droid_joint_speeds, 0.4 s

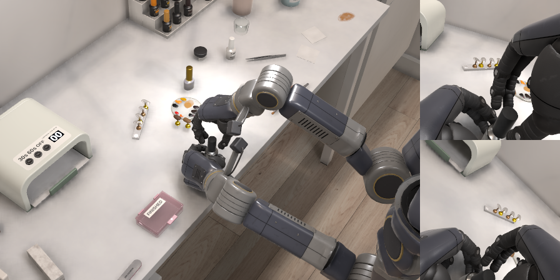R joints -49 45 28 78 -29 -81 10, 562 50 70, 0 0 -100, 99 13 0, 30, tips 15 25 124, 24 69 126, 6 69 126, -10 42 63, -22 39 57. L joints -47 16 55 91 32 -55 14, 562 55 22, 21 -78 -59, -97 -26 0, 24, tips 16 -26 124, 24 -65 125, 7 -66 125, -10 -43 56, -22 -42 51. Torso joints 482. Camera 95 770 1052, 36 -55 -75, -81 -59 4

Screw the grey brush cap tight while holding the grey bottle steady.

[0.45, 0.12, 0.05, -0.18, 1.19, -0.26, -1.95, 0.69, 0.000, 0.000, 0.000, 0.000, 0.000, 0.000, 0.000, 0.000, 0.000, 0.000, -0.002, 0.004, -0.001, -0.002, 0.003, 0.00, 0.00, 0.00, 0.01, 0.00, -0.01, 0.00, 0.90, 0.000, 0.000, 0.000, 0.000, 0.000, 0.000, 0.000, 0.000, 0.000, 0.000, 0.000, 0.000, 0.000, 0.000, 0.000, -0.002]
